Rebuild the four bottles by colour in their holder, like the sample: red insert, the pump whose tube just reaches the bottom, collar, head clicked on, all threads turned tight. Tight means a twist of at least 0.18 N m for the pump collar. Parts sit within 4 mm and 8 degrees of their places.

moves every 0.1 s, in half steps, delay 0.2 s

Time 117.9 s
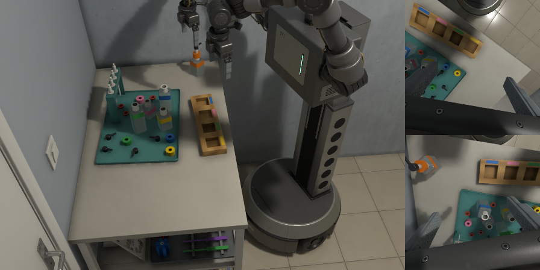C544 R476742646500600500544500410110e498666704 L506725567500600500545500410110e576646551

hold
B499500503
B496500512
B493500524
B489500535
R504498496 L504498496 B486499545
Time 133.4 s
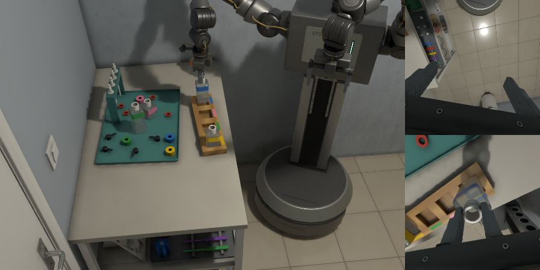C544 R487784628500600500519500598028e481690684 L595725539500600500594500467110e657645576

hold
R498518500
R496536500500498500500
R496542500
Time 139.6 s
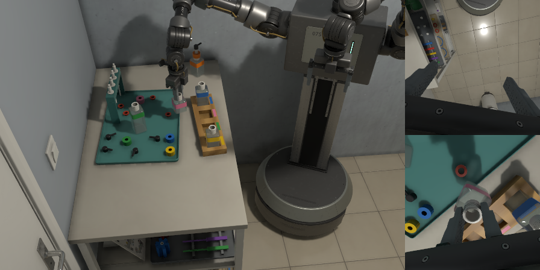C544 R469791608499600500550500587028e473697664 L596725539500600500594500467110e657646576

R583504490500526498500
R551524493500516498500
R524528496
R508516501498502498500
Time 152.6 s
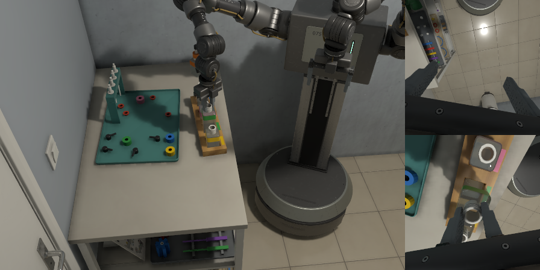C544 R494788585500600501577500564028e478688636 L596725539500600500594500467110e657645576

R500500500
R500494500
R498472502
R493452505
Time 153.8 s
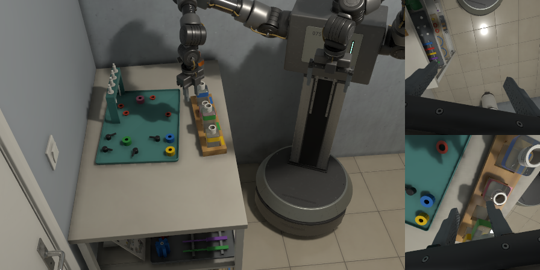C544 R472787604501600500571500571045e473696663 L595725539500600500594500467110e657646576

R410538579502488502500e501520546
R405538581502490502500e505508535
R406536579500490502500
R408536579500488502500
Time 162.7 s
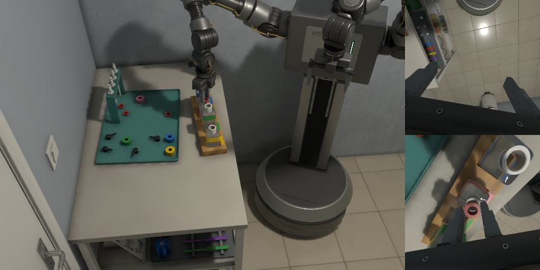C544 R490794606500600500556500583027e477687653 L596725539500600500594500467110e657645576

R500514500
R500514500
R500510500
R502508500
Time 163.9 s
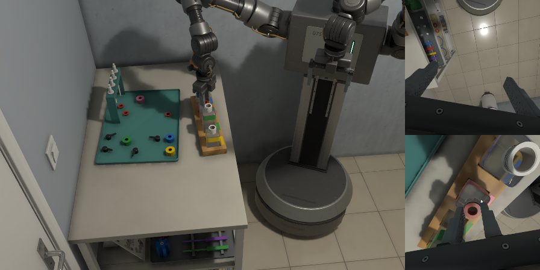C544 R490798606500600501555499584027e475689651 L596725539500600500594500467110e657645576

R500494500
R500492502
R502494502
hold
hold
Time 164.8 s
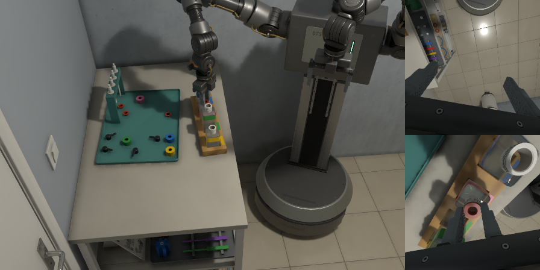C544 R490797606500600501555499583027e476689652 L596725538500600500594500467110e657645576

R502522500
R500526500
R500528500
hold
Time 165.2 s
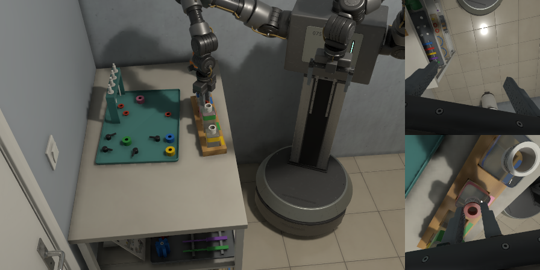C544 R491799606499600500555500583027e475690650 L596725539500600500594500467110e657645576

R500524500
R500514500
R500504500
R500494500
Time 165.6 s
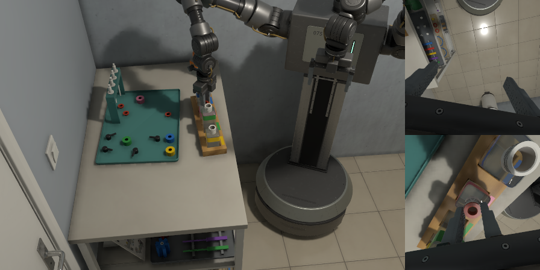C544 R491799606499600501555500583027e475690650 L596725539500600500594500467110e657646576

R500490500
hold
hold
hold
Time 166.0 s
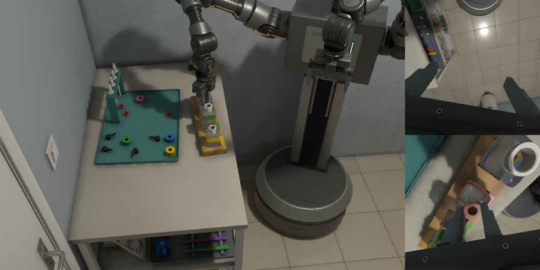C544 R490798606500600501555499583027e476689651 L595725538500600500594500467110e657646576

R500498500
R500502500
R500508500
R502508500
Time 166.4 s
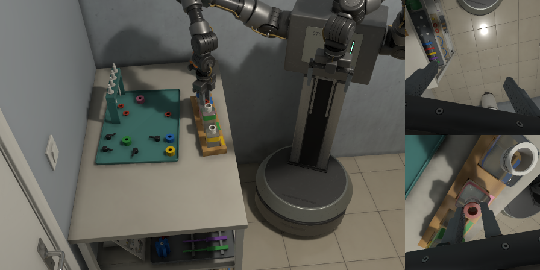C544 R490797606500600501555499583027e476689651 L596725538500600500594500467110e657645576

hold
hold
R500500500
hold
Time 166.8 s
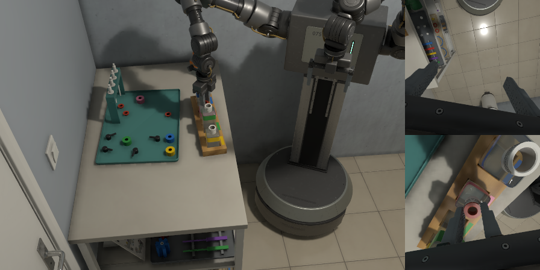C544 R490799606500600501555499583027e475689651 L596725539500600500594500467110e657645576

R500500500500500500518
hold
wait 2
R498490500
R496468500
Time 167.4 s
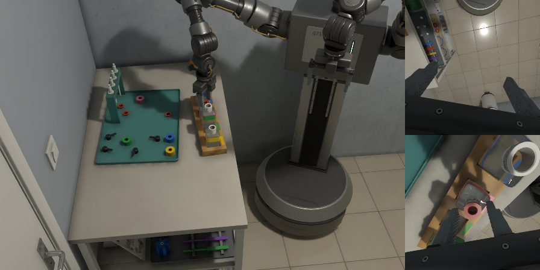C544 R491799606500600501555499583045e475689651 L596725539500600500594500467110e657645576

R481464504
R457484508
R431508507
R406526511
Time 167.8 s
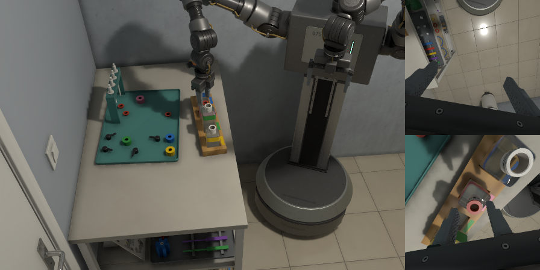C544 R488794607500600501555499583045e477687654 L596725538500600500594500467110e657645576

R394534512
R392536513
R398534514
R406534513
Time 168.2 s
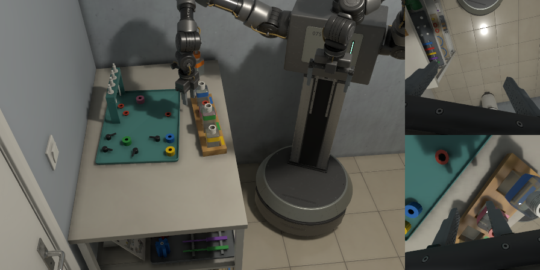C544 R470798609501600501555499583045e474693659 L596725539500600500594500467110e657645576

R425538509
R455544506
R482536502
hold
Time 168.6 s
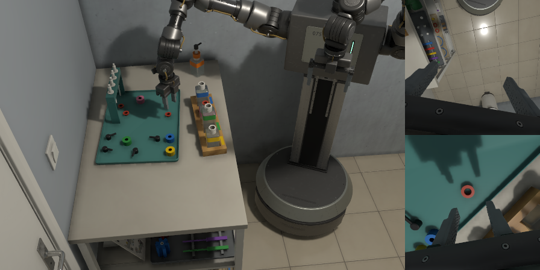C544 R449807611501600501555499584045e471701656 L596725539500600500594500467110e657645576

R500500500
hold
hold
hold
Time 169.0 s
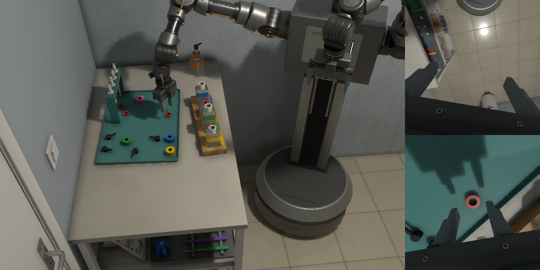C544 R447810612500600501555499584045e470702655 L596725539500600500594500467110e657645576

R500520498
R502538500
R502540500
R500534500
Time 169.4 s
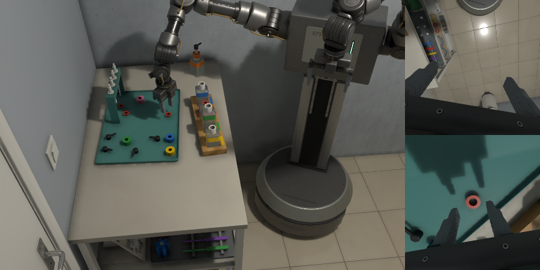C544 R447812611500600501555499584045e470703655 L596725539500600500594500467110e657645576

R500520500
R502506500
hold
hold
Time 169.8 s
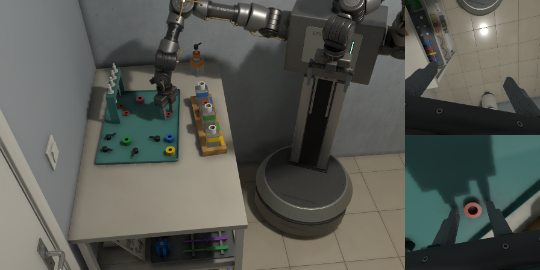C544 R447819611500600501555499584045e469707652 L596725538500600500594500467110e657645576

R500500500
hold
R500500500500500500460
R500498500500500500460
R500498500500500500460
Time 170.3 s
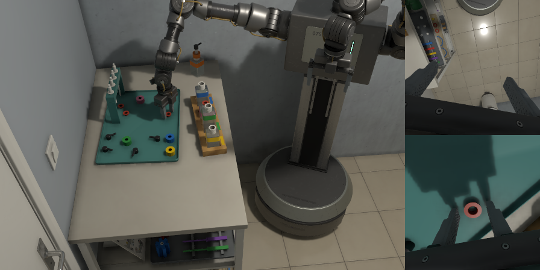C544 R448819611500600501555499583045e469707652 L596725539500600500594500467110e657645576

R500500500500500500466
hold
hold
R504484500
R510454503
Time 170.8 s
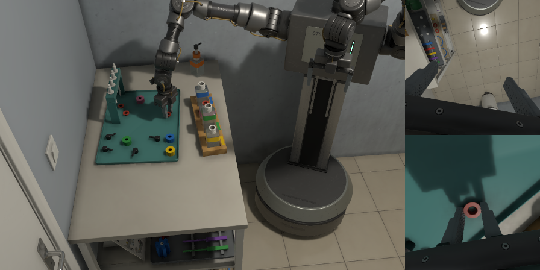C544 R448819611500600501555499584027e469707652 L596725539500600500594500467110e657645576

R531428513
R562416526e520448562
R583412534500500500500e527442569
R593412539e536438566
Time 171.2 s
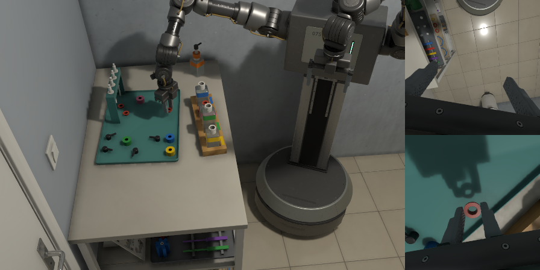C544 R452808613500600500555500583027e472700662 L595725538500600500594500467110e657645576

R595416540e540434558
R595416540
R587424537
R573444533
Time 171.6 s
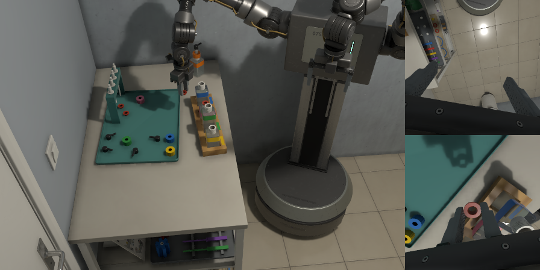C544 R472789621499600499555501583027e480686675 L596725539500600500594500467110e657645576

R554478523
R531516511
R512530503
R502518500
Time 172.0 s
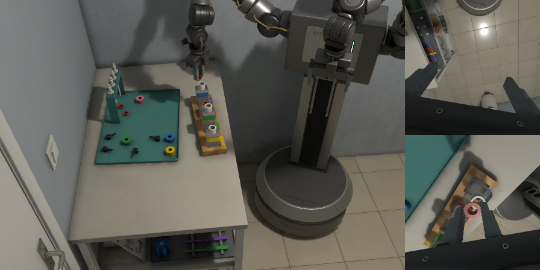C544 R486780628500600500555500583027e485681681 L596725539500600500594500467110e657645576

R500504500
hold
hold
hold
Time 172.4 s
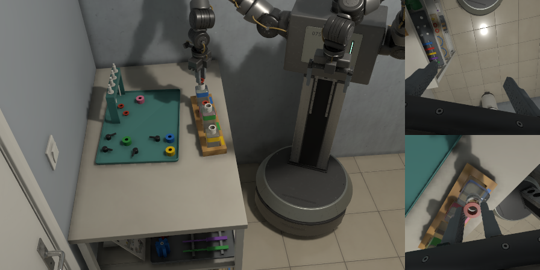C544 R486784628500600500555499583027e484682680 L595725538500600500594500467110e657645576

R500508500
R500516500500500502500
R500516500
R500510500
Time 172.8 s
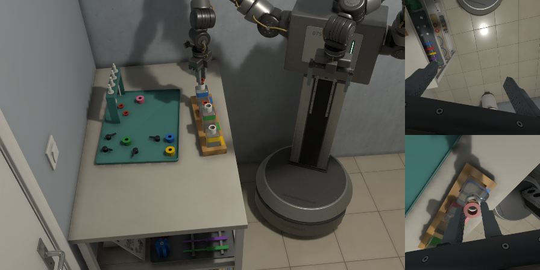C544 R487785628500600500555500583027e483683680 L596725539500600500594500467110e657645576

R502508502
R500508500
R500510500
R500510500
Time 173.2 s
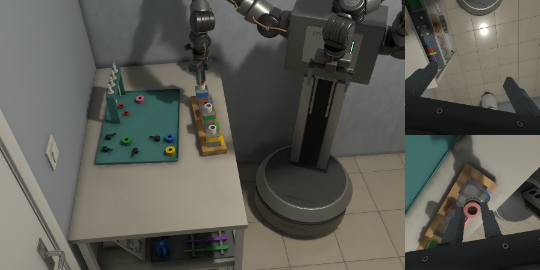C544 R487788628499600500555500583027e482685679 L596725539500600500594500467110e657645576

R500506500
hold
hold
hold
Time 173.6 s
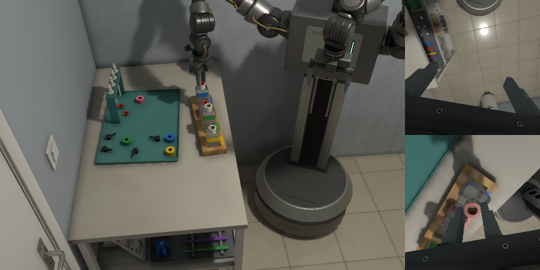C544 R486789628499600500555500583027e481686679 L596725539500600500594500467110e657645576

R500498500
R500492500
R500490500
hold
hold
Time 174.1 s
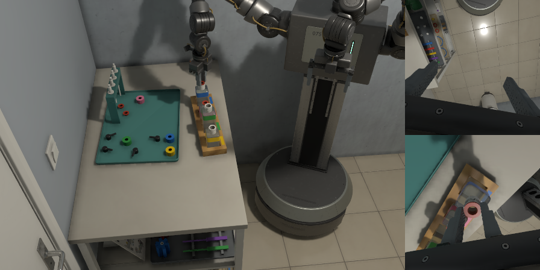C544 R486788628499600500555500583027e482685680 L596725539500600500594500467110e657645576

hold
R501476492
R500454478
R502458444e507466452
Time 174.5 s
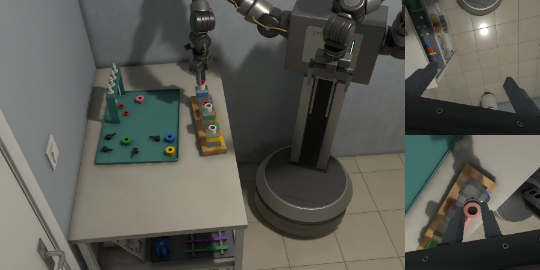C544 R486787628499600500555500583027e483683680 L596725539500600500594500467110e657645576

R505474406e495472409
R516484383e498470381
R525488374e509468374
R530490378e518472379
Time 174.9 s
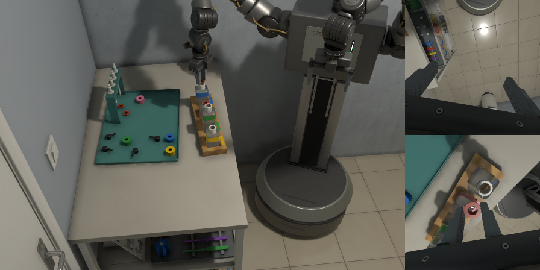C544 R487779613499600501555500583027e484676662 L596725539500600500594500467110e657645576

R531490393e514490399
R524502424e499512432
R510514457
R502514484
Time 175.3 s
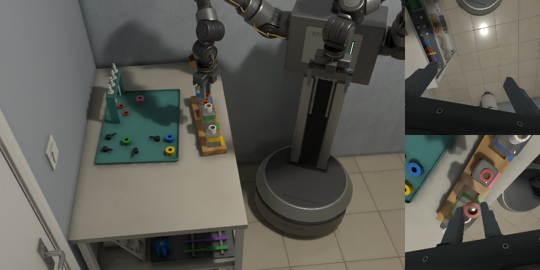C544 R494777588499600501555500584027e486673639 L596725538500600500594500467110e657646576

R498504496
hold
hold
hold
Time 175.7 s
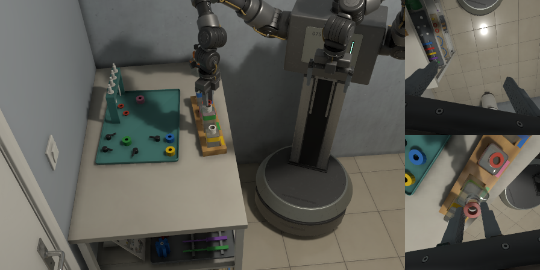C544 R494779585499600500555500583027e486674636 L595725539500600500594500467110e657646576

hold
R498510502500500498500
R498516502
R500514500
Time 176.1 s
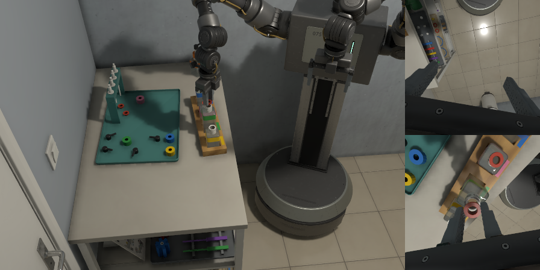C544 R494779584499600500555500583027e486675636 L596725538500600500594500467110e657646576

R500510500
R502508500
R502508500
R500514500
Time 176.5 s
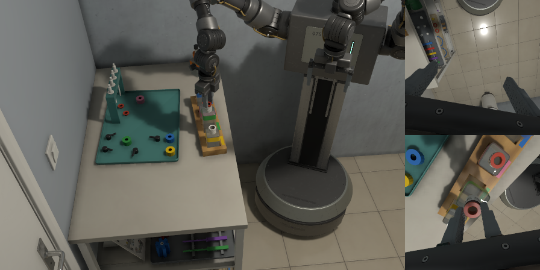C544 R494782585500600500555500583027e485676635 L596725539500600500594500467110e657646576

R500518500
hold
hold
R500526502
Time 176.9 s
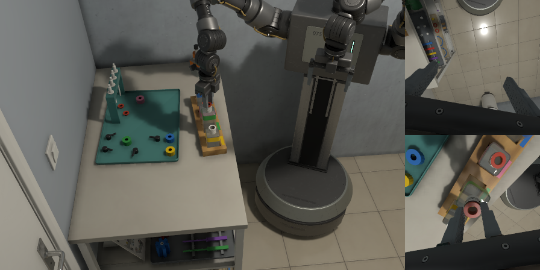C544 R494783585499600500555500583027e485677635 L596725539500600500594500467110e657646576

R500536502
R500536502
R498528502
R498520502
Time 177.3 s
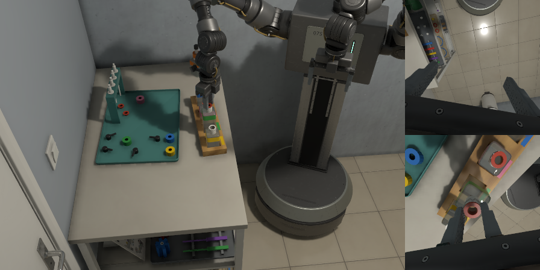C544 R495784585499600500555501583027e484677634 L597725539500600500594500467110e657645576

R498510502
R498500502
R498492502
R500490500
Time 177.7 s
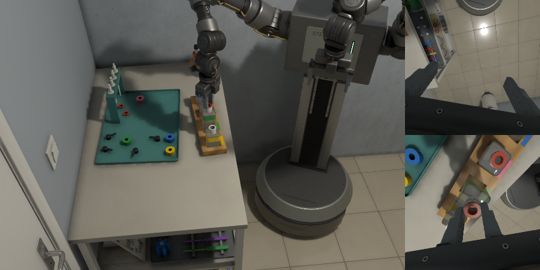C544 R494784585500600500555500583027e485677635 L596725538500600500594500467110e657646576

hold
hold
hold
R500506500
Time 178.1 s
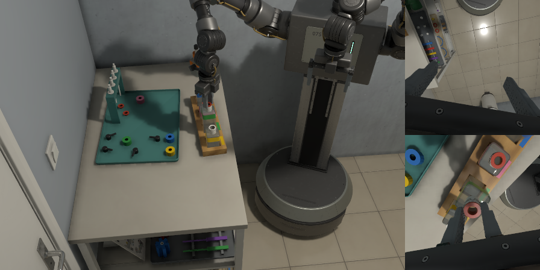C544 R494782585500600500555500583027e485677635 L596725539500600500594500467110e657646576

R500510500
R500508500
hold
hold
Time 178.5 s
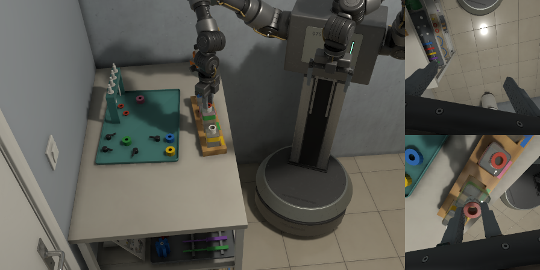C544 R494784585500600500555500583027e485677635 L596725539500600500594500467110e657646576

R500502500
R500502500500500500518
hold
hold
hold
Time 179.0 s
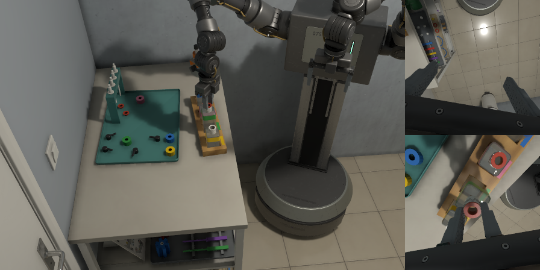C544 R494784585500600500555500583028e485677635 L596725539500600500594500467110e657646576

R500496500
R496476502
R487460507500496502500
R460476516499490510500
